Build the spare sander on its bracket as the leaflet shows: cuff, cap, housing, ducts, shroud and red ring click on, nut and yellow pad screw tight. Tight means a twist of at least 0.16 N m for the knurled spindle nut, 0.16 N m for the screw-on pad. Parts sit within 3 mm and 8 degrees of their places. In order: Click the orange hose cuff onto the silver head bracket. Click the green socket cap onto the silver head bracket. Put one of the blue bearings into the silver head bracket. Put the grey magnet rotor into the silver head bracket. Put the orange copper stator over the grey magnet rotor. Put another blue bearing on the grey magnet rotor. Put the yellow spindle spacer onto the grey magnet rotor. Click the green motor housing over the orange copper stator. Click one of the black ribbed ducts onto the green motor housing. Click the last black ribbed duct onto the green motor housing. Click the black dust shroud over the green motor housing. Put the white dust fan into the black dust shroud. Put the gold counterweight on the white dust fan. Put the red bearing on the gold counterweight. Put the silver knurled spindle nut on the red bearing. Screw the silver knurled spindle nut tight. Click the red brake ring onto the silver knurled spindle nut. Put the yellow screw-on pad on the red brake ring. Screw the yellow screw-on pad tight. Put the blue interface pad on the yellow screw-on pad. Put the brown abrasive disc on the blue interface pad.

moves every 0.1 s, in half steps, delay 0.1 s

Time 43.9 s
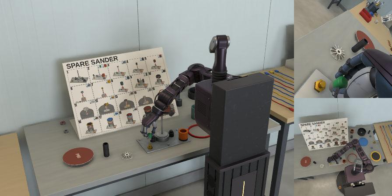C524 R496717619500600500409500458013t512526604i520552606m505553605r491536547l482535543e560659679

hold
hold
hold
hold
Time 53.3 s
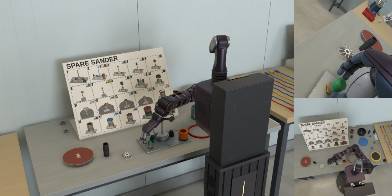C524 R497723615501600494409499458032t513517604i520562605m505562605r492534555l481533548e564687675

R501404498e483410518
R502390501e483366522
R503390503l500500501e493352519
R513400512e514364516
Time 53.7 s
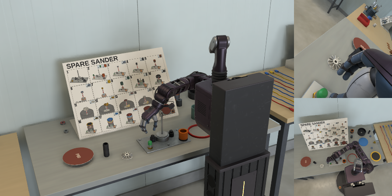C524 R497704616501600495409499458032t513517604i520562605m505562605r492534556l482533549e561671679

R524416525l500499501e536390520
R537438546e556430530
R550458559e572468539
R562476575e589492545
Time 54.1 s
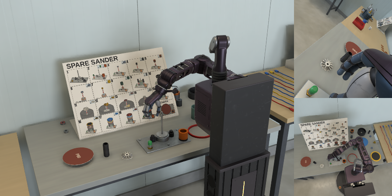C524 R502689622501600495409499458032t513517604i520562605m505562605r492534556l482533550e567649683

R570488584
R576494587
R577498590
R575504589
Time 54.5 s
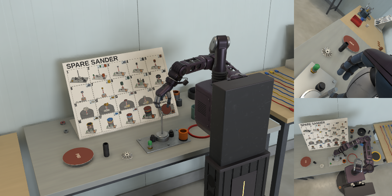C524 R514686636501600494409498458032t513517604i520562605m505562605r492534556l482533550e586649691

R574510587
R574518587
R574526587
R570532584
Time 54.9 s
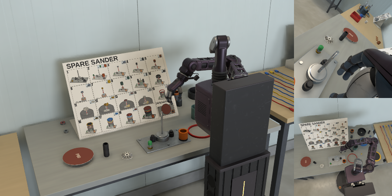C524 R531688656500600494409498458032t513517604i520562605m505562605r492534556l482533550e609654695

R570536584e595526487
R570536584
R570536584501500498500
R569538579
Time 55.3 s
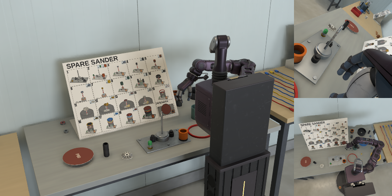C524 R546695673501600494409498458032t513517604i520562605m505562605r492534556l482533550e629660692

R561542571
R543548549
R519550522
R503534505
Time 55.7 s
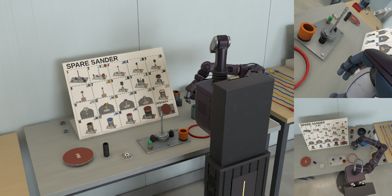C524 R556703685501600494409498458032t513517604i520562605m505562605r492534556l482533550e640666688

hold
hold
hold
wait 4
Rt500499500i499501500
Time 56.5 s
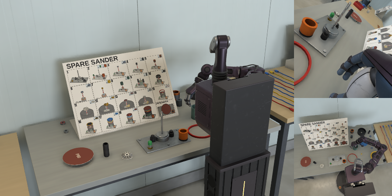C524 R557707686501600494409499458032t513517604i520562605m505562605r492534556l482533550e641668688

Rt500494501i498508501m499493497
Rt500484501i496518501m499482483
Rt500477500i494522500m500476467
Rt500478498i495519497m501483463
Ri496511497m501493475
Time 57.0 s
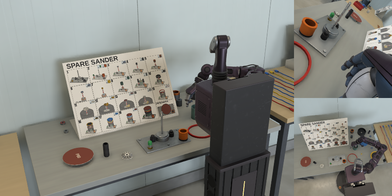C524 R557707686501600494409499458049t512499605i515582606m504540581r492534556l482533550e641668688

Rm500498491
Rm500500496
Rm500500498
hold
R503500505500506500500t500512501i500483502
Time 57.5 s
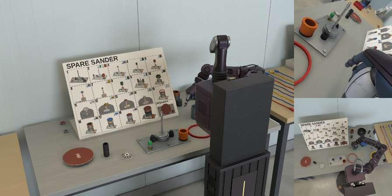C524 R557707686501600494409499458061t512489603i513589604m505536563r492534556l482533550e641668688

R514502516498516501500
R532508536495534505500t500515501i500485501
R551512557490552508500t500512500i500496500
R565514574487566511500t500506500i500496500
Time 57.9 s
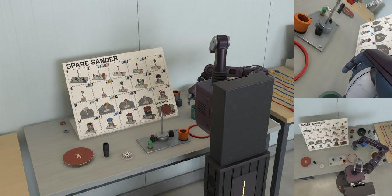C524 R561708691498600491404496473038t513503605i513572606m505536562r492534556l482533550e645668685

R569514579487572511500t500506500i500496500e572492449
R571516580487574511500r500500499e563488451
R571518580487574511500r500499500
R571518580487574511500t500503500i500495500r500500499
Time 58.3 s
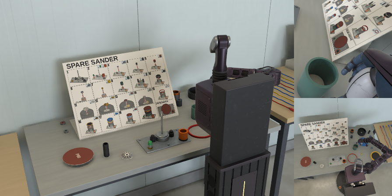C524 R575711707485598486403488522029t512510605i513568606m505536562r492534555l482533550e658667676

R569516579489574509500t500499500i500499500r500500501
R569516579489574509500t500499500i500501500r500501500
R569516579487574511500t500499500
R571518580487574511500
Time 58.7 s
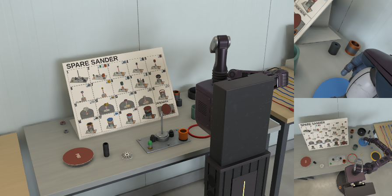C524 R589714723470595488428486568029t512510605i513567606m505536562r492534556l482532550e666666669

R569518579487574511500
R569516579487576509500r500499500
R568516579487576509500
R568516579489574509500
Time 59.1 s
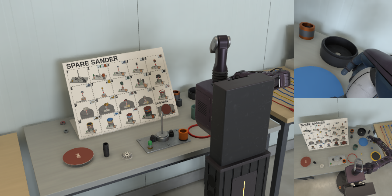C524 R603718740459591497472491595029t512510605i513568606m505536562r492534555l482532550e667666667

R566516576489572509500
R556514567490564508500
R541510549492548506500
R521506529495528503500e489498511
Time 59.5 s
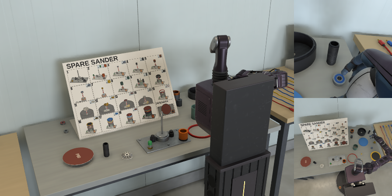C524 R615721754455589510518498598029t512510605i513568606m505536562r492533555l482532550e665668670

hold
R499498502500504500500
hold
hold
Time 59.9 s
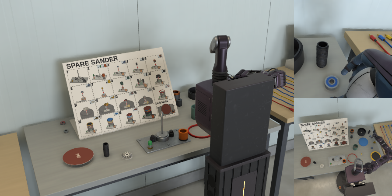C524 R617722757454588512526500597029t512510605i513568606m505536562r492533555l482532550e663668671

R494506507
R490514514
R484528527501500498500
R482538535
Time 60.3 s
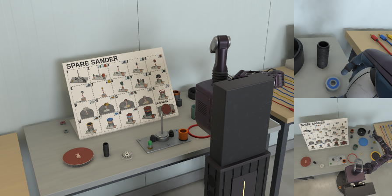C524 R616723759454588512526500597029t512510605i513568606m505536562r492533555l482532550e662668673

R484542527
R492538512
R497528503
R498516499
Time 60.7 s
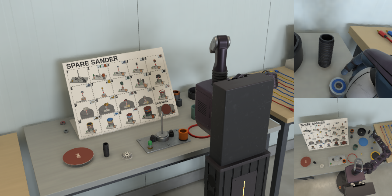C524 R614731764455588512526500597029t512510605i513568606m505536562r492533555l482532550e656673677

R499508498
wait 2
R498502499t499505500i500495500
R499498498
R499496498
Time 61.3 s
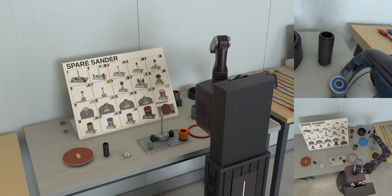C524 R614732764455588512526500597029t513511605i513569606m505536562r492533555l482532550e655673678

Rt500505500i500495500
Rt500504500i500494500
Rt500504500i500494500
Rt500504500i500494500
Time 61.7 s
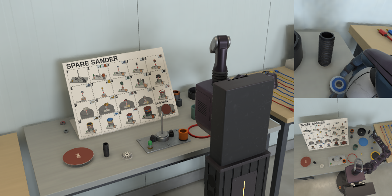C524 R614732764455588512526500597020t513516605i513562606m505536562r492533555l482532550e655673677

Rt500504500i500494500
Rt500500499i500498500
Rt500505499i500493498m500500499l500500499
Rt500511498i501489497m500500498r500500498l501500498
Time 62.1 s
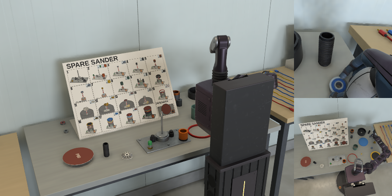C524 R614732764455588512526500597016t513518604i513558606m505536562r492533555l482532550e655673677

Rt501515497i502486496m500500497
Rm500500497r500500497l501500498
R495484495500498500500t501515496i502486496m500500497l501500498
R489458489500494500500m500500497r500500498
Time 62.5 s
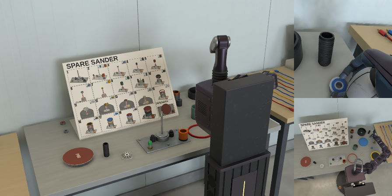C524 R614732764455588512526500597014t513519604i513556605m505536559r492533553l483533548e655673677

R474440468500488500500r500500498l500500498
R450442441500476500500m500500497r500500498l500500498
R435452420500468500500
R427458411500462500500m500500498r500500498l500501498
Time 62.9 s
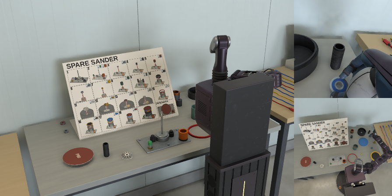C524 R608722756454589507515500599014t512520604i513556605m505537556r492533551l483533546e659670675

R427458411500462500500
R426458413500462500500m500501498r500501498
R424458413498464501500
R425458411498464501500
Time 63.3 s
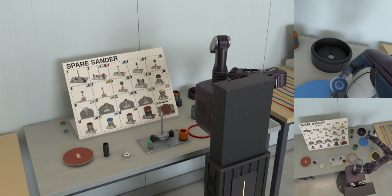C524 R593714739454589496490499599014t512520604i512556605m505537554r492534549l482534544e664667671

R425458411498462499500
R426458413500462500500r499501499l500501499e496484507
R422458412499462502500e491484512
R423460410498462501500e485490517
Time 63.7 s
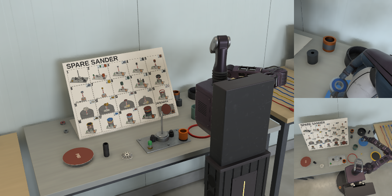C524 R579705721456589485466499594015t512520604i512556605m505537553r492534548l482534543e664664671

R425462411498462499500
R423464410500462500500
R421468410500462500500r500501499l500501500
R422472408498462499500
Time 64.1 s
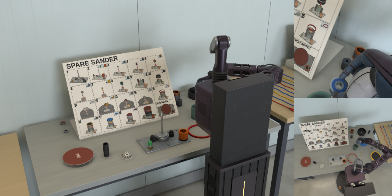C524 R566699706461589475446500584015t512520604i512556605m505537553r491535548l482535543e660663675

R422478408498462499500
R422482408499462502500
R420482407499460502500
R422482408498462499500
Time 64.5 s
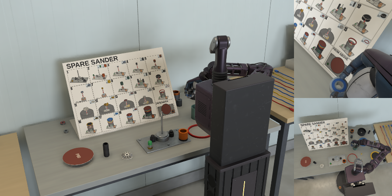C524 R549694685470589465424500565015t512520604i512556605m505537553r491536547l482535543e649663683

R422482408500462500500
R422482408500462500500e401492537
R420482405499462502500e396486532
R422482408500462500500
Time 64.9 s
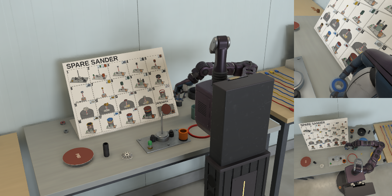C524 R534690667481589458409500542015t512520604i512556605m505537553r491536547l482535543e631663692

R424484408500462500500
R424484408500462500500
R433484419498468501500
R449488438498476501500
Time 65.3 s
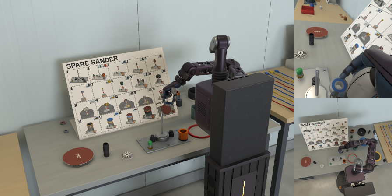C524 R521688651491589455402501520015t512520604i512556605m505537553r491536547l482535543e608660695

R471492463499486502500
R488496482
hold
hold
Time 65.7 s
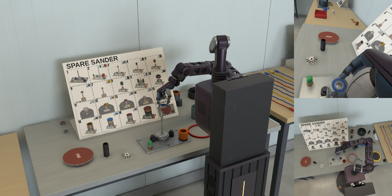C524 R514686642496588453400500508015t512520604i512556605m505537553r491536547l482535543e596660694

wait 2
R494504492
R490510483502500501500
R487516478
R488520476502500501500
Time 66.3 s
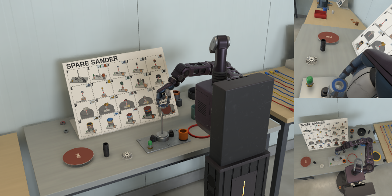C524 R513687641496588454400500509015t512520604i512556605m505537553r491536547l482535543e595660694

R490520483502500501500
R496518491
R499514498
R501510498
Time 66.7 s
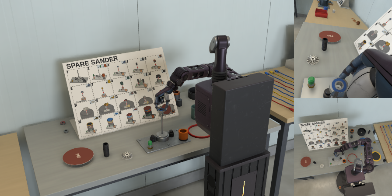C524 R512691638496589455400499509015t512520604i512556605m505537553r491536547l482535543e592662694

hold
hold
hold
R499510498
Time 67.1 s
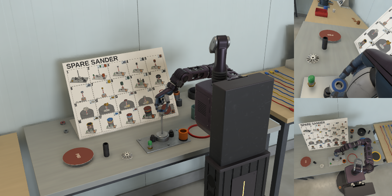C524 R512692638495589455400499509015t512520604i512556605m505537553r491536547l482535543e592663694

R499524498
R499546498e502524499
R500562500
R500572500
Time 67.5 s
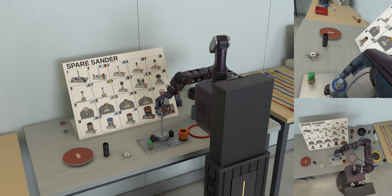C524 R512698638495589455400499509015t512520604i512556605m505537553r491536547l482535543e593666694

R501576498
R499576498
R499574498
R499564498
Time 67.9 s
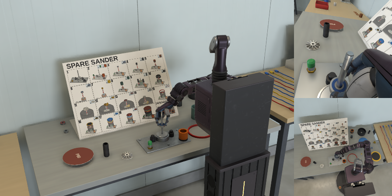C524 R512713638495589455400499509015t512520604i512556605m505537553r491536547l482535543e594676692

R501552498
R501534498
R500518500
R499508498
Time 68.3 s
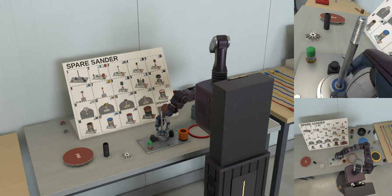C524 R512723638495589455400499509014t512520604i512557605m505537553r491536547l482535543e595683691

R499502498
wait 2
Rt501507499i501493498
Rt500501500i500500501
Rt500498500i500502500
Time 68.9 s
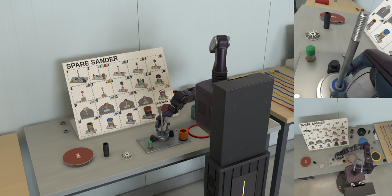C524 R512723638495589455400499509015t512519604i512557605m505537553r491536547l482535543e595683690

Rt500496500i500504500
Rt500489500i500511499m500499502r500500501l500500501
Rt500485500i500514499m500500505r500497503l500498504
Rt500485500i500510500m500499506r500499505l500499503
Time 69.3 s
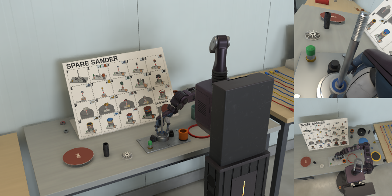C524 R512723638495589455400499509025t513513604i512565605m505537554r491535547l481535543e595683690

Rt500492500i500504500m500499506r500499503l501498504
Rt500501500m500500505r500500502l500500502
Rt500505500r500500502
Rl500500501
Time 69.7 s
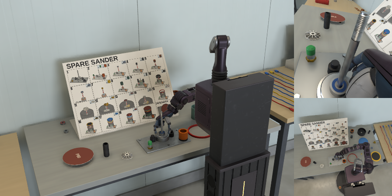C524 R512723638495589455400499509037t513504605i512572605m505536561r491534552l482534547e595684690

Rr500500502l500500501
Rr500500502
R498498499l501500501
R501484502501502498500r500500502
R503460511501504498500e505466512
R513448535500514500500e527458516
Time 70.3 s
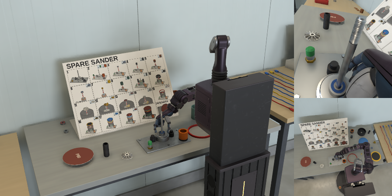C524 R512721639496589455400500509034t512507604i512572605m505537562r492534555l482534549e595683691

R527450570500526500500l500499501
R539458594500534500500
R542462603500536500500
R540464602500538500500
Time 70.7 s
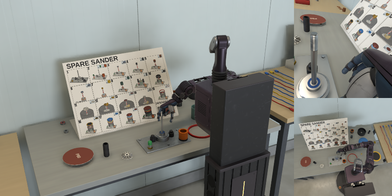C524 R517712653487589456404500527034t512507604i512572605m505537562r492534556l482533550e605675694

R538466602500538500500
R538464602500538500500
R539464600500538500500
R540464602500538500500
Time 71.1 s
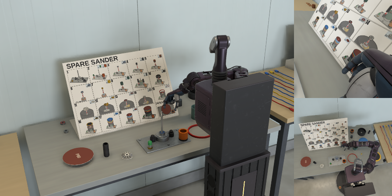C524 R525705674476589461414500551034t512507604i512572605m505537562r492534556l482533550e620670693

R539464600500538500500e548472490
R538464602500538500500e546472490
R538464602500538500500
R539464600501536498500
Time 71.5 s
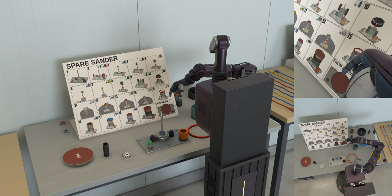C524 R532698693467588467428500570034t512507604i512572605m505537562r492534556l482533550e631665692

R539464600501538498500
R539464600500538500500
R539464600502538501500
R536472595502536501500
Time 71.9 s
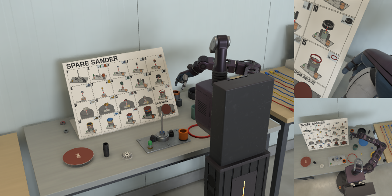C524 R541690716459588477451500587034t512507604i512572605m505537562r492534556l482533550e635662690

R531486583500532500500
R523508567500526500500
R518528548502520499500e500506500
R510552530502512499500e502514499
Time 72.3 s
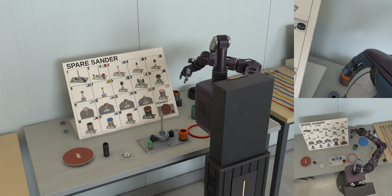C524 R547689733455588486470500595034t512507604i512572605m505537562r492534556l482533550e636661690

R506572514
R501588502500502500500
R501590498
R499582496
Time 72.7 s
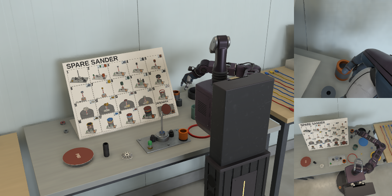C524 R548704736455588488474500597034t512507604i512572605m505537562r492534556l482533550e636666690

R499558498
R499534498
hold
hold
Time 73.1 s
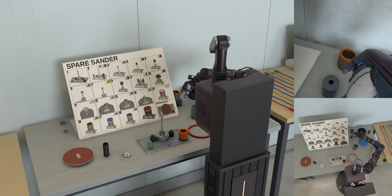C524 R548715736455588488474500597034t512507604i512572605m505537562r492534556l482533550e635672689

hold
R493504502
R484512506
R474526512
R467534514
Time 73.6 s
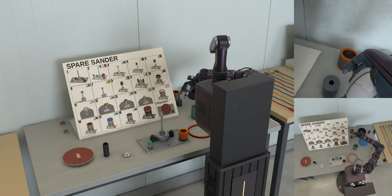C524 R547716737455588488474500597034t512507604i512572605m505537562r492534556l482533550e634673690

R474540512
R486538506e481514503
R496532501
R498520499
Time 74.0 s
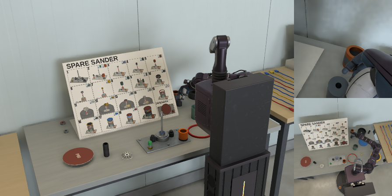C524 R542724739455588487474500596034t512507604i512572605m505537562r492534556l482533550e628676691

hold
hold
hold
Rt500505500i500495500
hold
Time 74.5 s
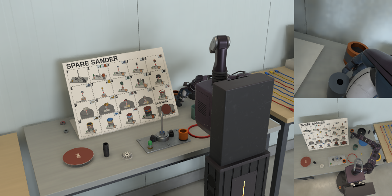C524 R542726739455588488474500597034t512507604i512572605m505537562r492534556l482533550e627677691

Ri500495500
Rt500504500i500495500
Rt500504500i500495500
Rt500504500i500495500
